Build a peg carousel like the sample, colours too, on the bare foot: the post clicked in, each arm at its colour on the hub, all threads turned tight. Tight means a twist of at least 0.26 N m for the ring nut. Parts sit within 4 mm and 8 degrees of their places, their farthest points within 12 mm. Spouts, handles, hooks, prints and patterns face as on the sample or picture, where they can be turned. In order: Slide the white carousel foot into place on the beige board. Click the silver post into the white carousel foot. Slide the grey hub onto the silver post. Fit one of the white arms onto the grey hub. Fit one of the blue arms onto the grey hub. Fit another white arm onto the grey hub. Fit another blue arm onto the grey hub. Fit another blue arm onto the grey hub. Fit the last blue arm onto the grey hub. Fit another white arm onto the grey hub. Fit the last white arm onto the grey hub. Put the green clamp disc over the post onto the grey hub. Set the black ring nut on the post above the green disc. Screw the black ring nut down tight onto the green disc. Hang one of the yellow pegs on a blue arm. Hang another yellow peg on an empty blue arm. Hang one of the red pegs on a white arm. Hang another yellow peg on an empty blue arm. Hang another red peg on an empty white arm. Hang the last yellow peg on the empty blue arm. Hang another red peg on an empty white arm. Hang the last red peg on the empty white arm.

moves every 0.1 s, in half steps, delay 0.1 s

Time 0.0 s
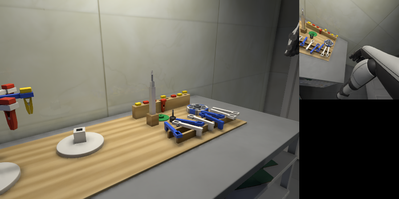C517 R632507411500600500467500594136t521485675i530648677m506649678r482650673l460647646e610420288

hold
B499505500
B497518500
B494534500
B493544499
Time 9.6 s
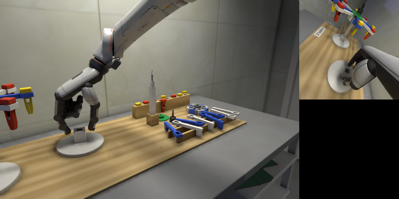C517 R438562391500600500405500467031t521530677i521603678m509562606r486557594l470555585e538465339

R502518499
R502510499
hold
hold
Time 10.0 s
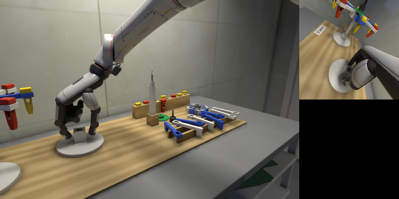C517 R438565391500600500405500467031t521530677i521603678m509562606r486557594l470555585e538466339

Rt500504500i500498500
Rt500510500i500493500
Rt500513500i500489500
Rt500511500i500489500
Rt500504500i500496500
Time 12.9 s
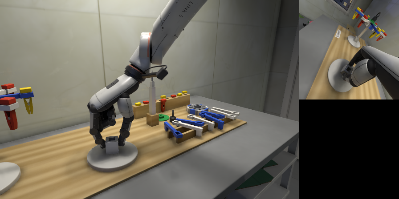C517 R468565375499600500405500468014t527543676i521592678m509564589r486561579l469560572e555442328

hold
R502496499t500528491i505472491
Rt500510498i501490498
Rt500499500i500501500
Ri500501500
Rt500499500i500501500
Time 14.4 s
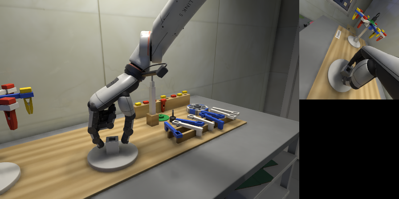C517 R468562375500600500405500467029t522532677i521601678m509562603r486556590l469557582e556440327

R509444511500508500500t499503500i500497500m499500502r500501503l501499502
R514452523500516500500t500505499i501495499m499500501
R521462535500524500500t501515497i502485497m500500497r500502498l500500498
R531462551500534500500t500503500i500497500m500500501r500501500l500499500
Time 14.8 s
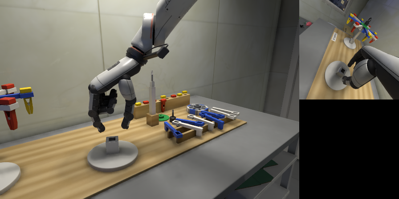C517 R470551379500600500403500476023t522536676i522598678m509562605r486557593l470556585e561436323

R537454565500542500500t501510498i501491498m500500498r500501498l500500498
R543448573500548500500t499493501i499506501m500500502r500500502l501500501
R545444578502552499500t499494501
R547442581502554499500
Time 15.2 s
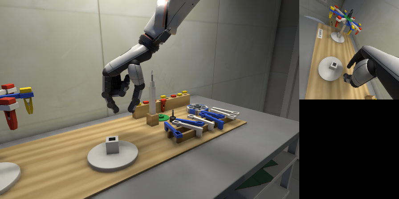C517 R479540396500600499401500514019t522538676i522595677m509562605r486557593l470556584e567432321

R549442582502554499500i499502501
R548442583502554499500
R545442580502554499500
R543444578502552499500
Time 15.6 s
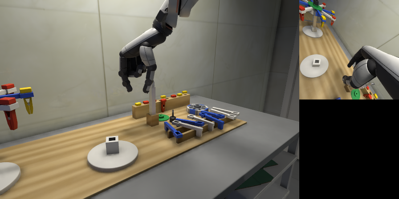C517 R488529412499600499412500548023t521536677i521598678m509562605r486557593l470556584e572430319

R543448573503548497500
R535454563503542497500
R529464550502534499500
R521482535502524499500
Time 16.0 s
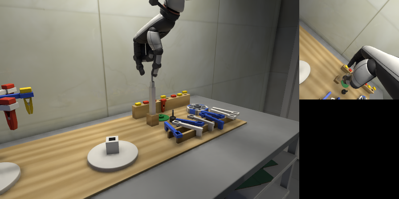C517 R496519426499600499434500575023t521536677i521598678m509562605r486557594l470556584e573430320

R514498523503514497500
R508522509503506497500
R504538501502502499500
R502540499
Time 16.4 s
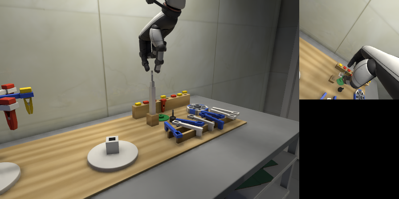C517 R499521431500600500441500581023t521536677i521598678m509562605r486557594l470556584e572431321

R502526499
R502512499
hold
hold
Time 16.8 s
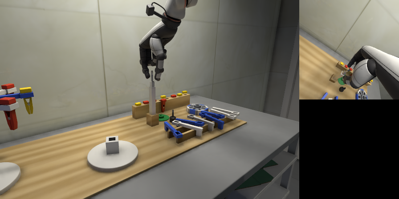C517 R499526431500600500441500581023t521536677i521598678m509562605r486557594l470556584e572431322

hold
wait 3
R501512498t500503500i500497500
R501528496t501511498i501489498m500500498r500500498l500500498
R503538497499502502500t500503499i500496499m500500501r500499500l500500501
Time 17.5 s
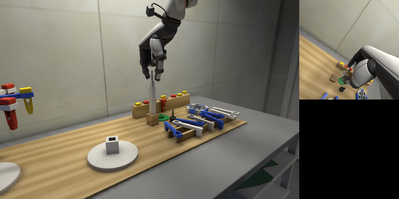C517 R498528431500600500441500581020t521537677i522596678m509562605r486557593l470556584e571432323

R502534499t501509498i501490498m500500498r500500498l500500498
R502530499t499496501i499504501m500500501r500500501l500500501
R501526496
R501520496
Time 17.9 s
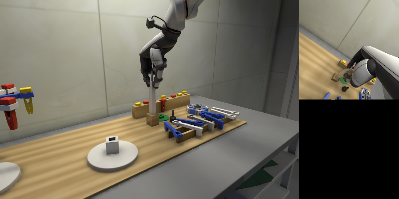C517 R498536431500600500442500582012t522542676i522591678m509561604r486557593l470556584e570433324

R502514499
R502508499
hold
R502498499
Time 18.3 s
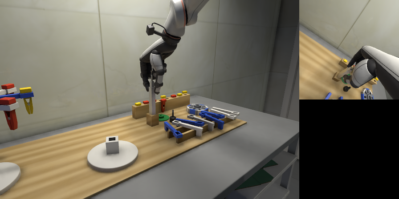C517 R498539431500600500442500582017t521539676i522594678m509562605r486557593l470556584e570433325

Rt500503500i500497500
Rt500508500i500492500
Rt500512500i501488500
Rt500511500i501488500
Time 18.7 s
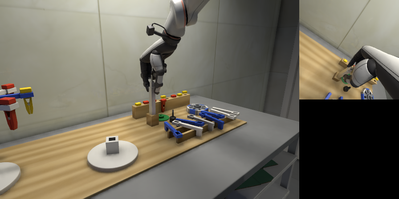C517 R498539431500600500442500582010t521544676i522589678m509561605r486557593l470556584e570433325

Rt501503499i501495498
Rt502516494i503483493m500500497r500500497l501500497
Rt504530487i506470486m500499495r500500496l501501496
Rt504537484i506465483m500500495r500500496
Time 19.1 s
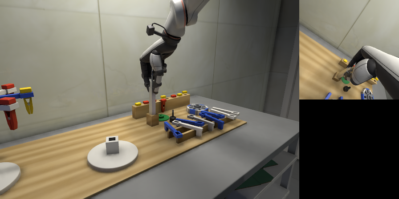C517 R498539431500600500442500582002t521549676i523583677m509562603r486557592l470556583e570433325

Ri504464483m500500495r500500496l501501496
Ri501463482m500500495r500500496
Rt505536485m500500496r500501496l501501497
Ri507464483m500500496r500501496l500501497
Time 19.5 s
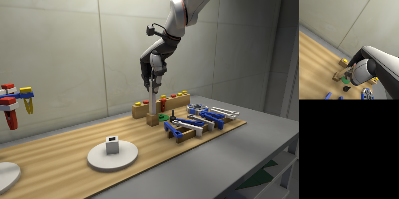C517 R498539431500600500442500582001t520550675i523583677m509561597r486557586l470557578e570433325

Rm500500496r499501496l500501497
Rm500500496r499501496l500501497
R502496501m500501496l500501497
hold
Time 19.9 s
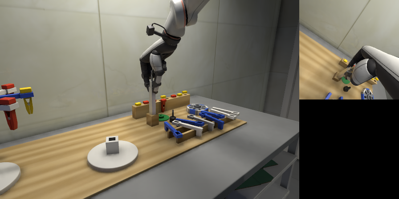C517 R498539431500600500442500582001t521550676i522583677m509562592r486558582l469559574e570433325

Rm500502498r500502498l500501498
hold
hold
R502476499
R502450499
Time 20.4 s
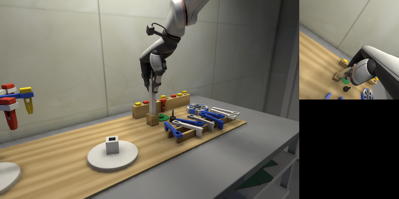C517 R498539431500600500442500582002t521550676i522583677m510564590r486560579l469560572e570433325

R502426499
R501418498
R495430488500502500500
R487450473500504500500
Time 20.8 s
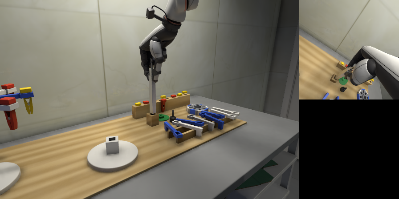C517 R498523431499600501442499582002t521550676i522583677m510564590r486560579l469560572e572430320

R474474448501506498500
R462488426499510498500
R451492406498514499500
R446492396500514500500
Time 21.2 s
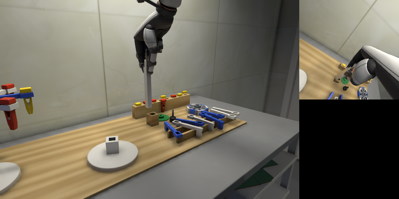C517 R491519418500600500448500585002t521550676i522583677m510564590r486560579l469560572e573427311

R443492391501514498500
R443492391499516498500
R443494391498516499500
R444492393498514499500t507537484m500500499r499501500
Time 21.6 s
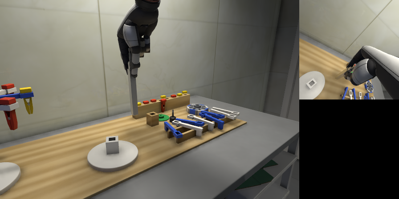C517 R479517395500600501458499591002t521550676i522583677m510564590r486560579l469560572e573424301

R452494408498512499500
R463496428498510499500
R478508454498506499500
R490518476498504499500
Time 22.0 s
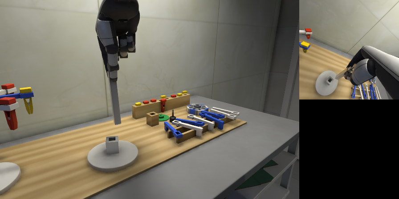C517 R469517377500600502467499594002t521550676i522583677m510564589r485561579l469560572e571424297

R498524491
R501522498
R502512501
hold
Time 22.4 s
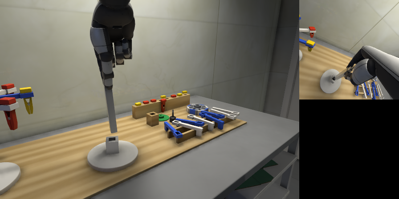C517 R468522375500600501468499595002t521550676i522583677m510564589r485561580l469560572e569424298

R504498499
hold
hold
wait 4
R502502499499506502500
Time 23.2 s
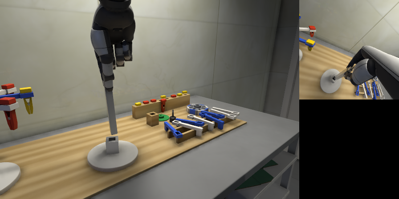C517 R468522375500600501468500595002t521550676i522583677m510564589r485561579l469560572e569424298

R503504497499512502500
R504508495499518504500
R504508495498522506500
R503510497499518504500
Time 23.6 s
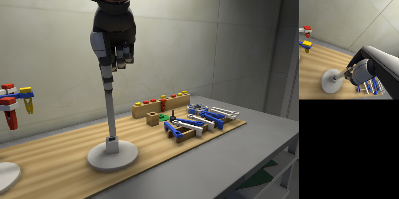C517 R468524374497600499480500598002t521550676i522583677m510564589r485561579l469560572e568425298

R502510499499510502500
R502514499
R503518497500502500500
R502512499
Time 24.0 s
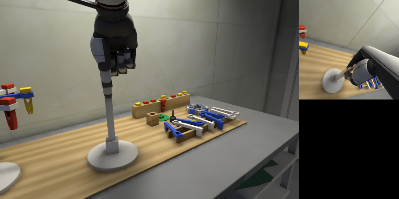C517 R468527374496600499485500599002t521550676i522583677m510564589r485561579l469560572e566425299

hold
hold
R502496499
R502498499
R502512499
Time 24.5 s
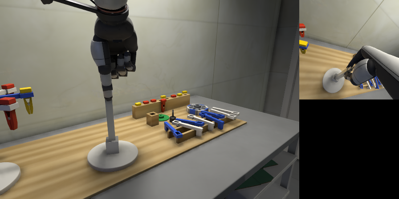C517 R468528374496600499485500599002t521550676i522583677m510564589r485561579l469560572e566426299

R502526499
R502534499
R502532499
R502530499
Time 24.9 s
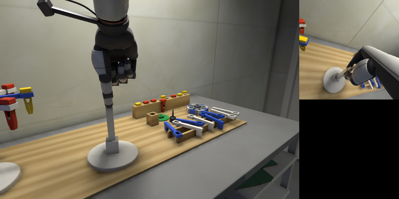C517 R468535374496600499485500599002t521550676i522583677m510564589r485561579l469560572e564427300

R504526499
R504536499
R504544499t505536485
R504546499
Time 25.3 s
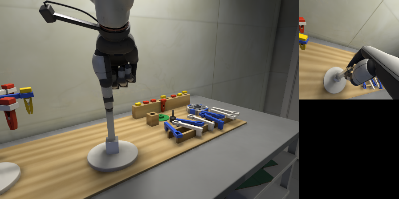C517 R468536374495600500485499599002t521550675i523583677m510564589r485561580l469560572e563427300

hold
hold
R504530499
R504516499
R502502499
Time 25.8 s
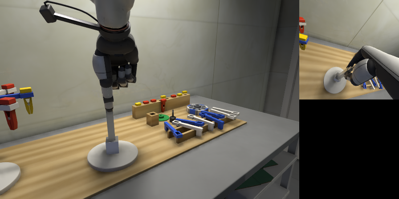C517 R468535374495600500485499599002t521550675i523583677m510564589r485561580l469560572e563427300

R502492499
R502490499
R502490499
hold
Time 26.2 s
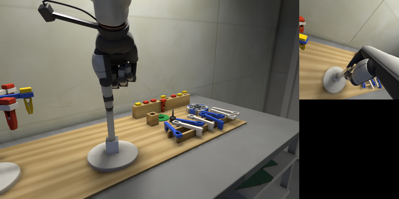C517 R468535374496600499485500599002t521550675i522583677m510564589r485561580l469560572e564427300

hold
Rt502519494i503481493
Rt500501500i500500501
Rt500499500i500501500
Rt500499499i500501499
Rt501499499i500501499
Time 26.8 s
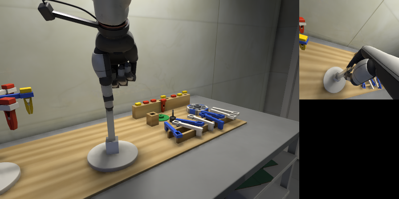C517 R468534374496600499485500599006t520548676i522585678m510564589r485561580l469560572e564426300

Rt501498500i500502500
Rt501491500i499509500m500498506r500500504l501498505
Rt500491501m500499506r500499506l500498504
Ri499506500m499499511r501495507l501497508
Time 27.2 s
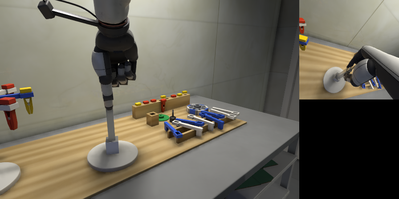C517 R468534374496600499485500599014t521542676i522591678m510563592r485560582l469558575e564426300

Rt500498501m499500506r500498507l500499505
R502486499m499501506r500501505l500501504
R502464499m500500503r500501505l501500502
R502438501m500500503l501500502
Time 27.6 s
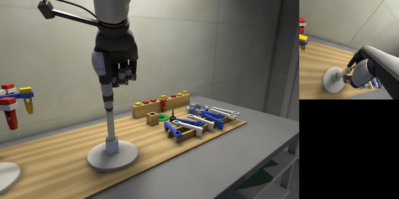C517 R468532374496600499485500599020t521538677i521595678m509562601r486558590l469557581e565426299

R502418501m500500503
R502408501m500500503r500499501l500499502
R502410499m500500503r500499501
R507430504498498499500
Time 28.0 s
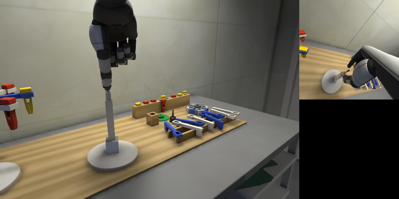C517 R468515374496600500485500599019t521538677i521595678m509562604r486557593l469556583e570424296

R513458512498494499500l501499501
R527488527500486500500t501494500i500506500
R541512544500478500500t501488500i500511500
R559528562500472500500t500489500i500511500
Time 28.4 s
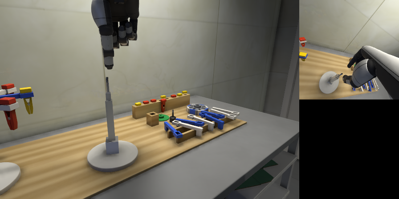C517 R472508378497600499478500597024t521535677i522598678m509562605r486557594l470555585e574423296

R571538576500466500500
R576540579502464501500
R570534571502468501500
R564532565502470501500
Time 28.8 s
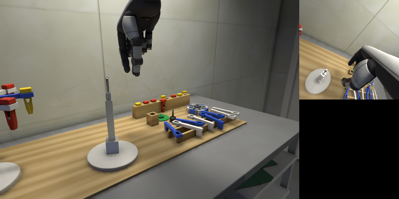C517 R487516394498600498454501589037t521526677i522607678m509562605r486557594l470555585e579423300

R559532562501472502500
R557530559501474502500
R556526557502476501500
R558528557502474501500
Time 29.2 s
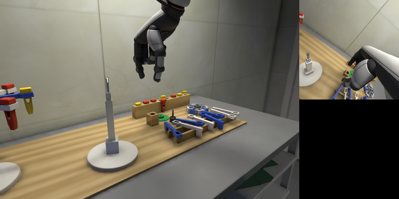C517 R499523407498600498436501577037t521526677i522607678m509562605r486557594l470555585e579424307

R558530557502472501500
R559530560502472501500
R564534565502468501500
R573540576502464501500
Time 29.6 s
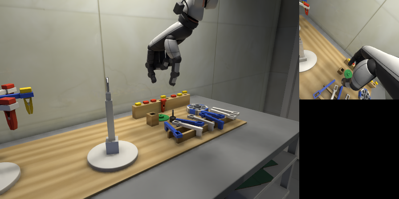C517 R511529421499600498421500562037t521526677i522607678m509562605r486557594l470555585e579428320

R580544583502462501500
R583544586502460501500
R581544585502460501500
R580544583502460501500
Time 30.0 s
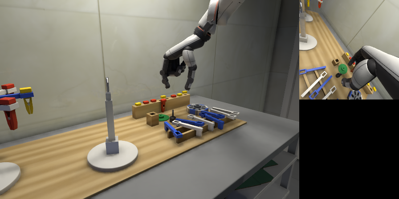C517 R528539439499600499407500536037t521526677i522607678m509562605r486557594l470555585e582441341

R574540574502464501500
R564534565502468501500
R554528558502472501500
R548526550501476498500
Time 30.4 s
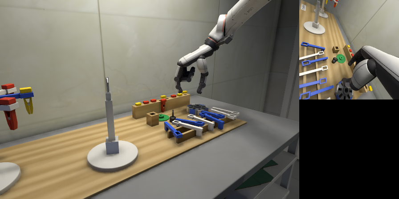C517 R544548457499600500400499507037t521526677i522607678m509562605r486557594l470555585e587462360

R540522541501482498500
R533518535502484499500
R524522524502488501500
R514526515500492500500
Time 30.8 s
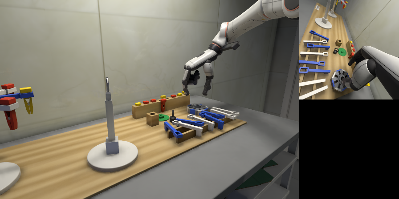C517 R551552464499600501400499495037t521526677i522607678m509562605r486557594l470555585e590481369

R505526506
R500524500
R501514498
hold
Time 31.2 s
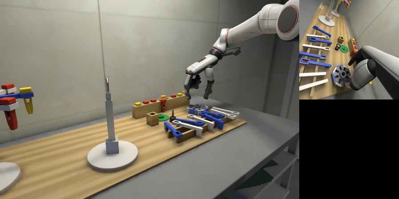C517 R552558466499600500400499493037t521526677i522607678m509562605r486557594l470555585e590486371

hold
hold
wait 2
R499498498
R497498495
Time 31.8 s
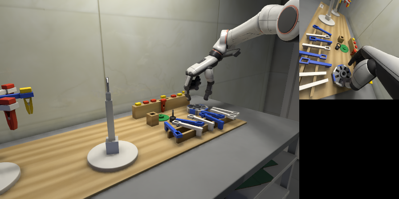C517 R552559466500600500400500493037t521526677i522607678m509562605r486557594l470555585e590486370

hold
R499498498
hold
hold
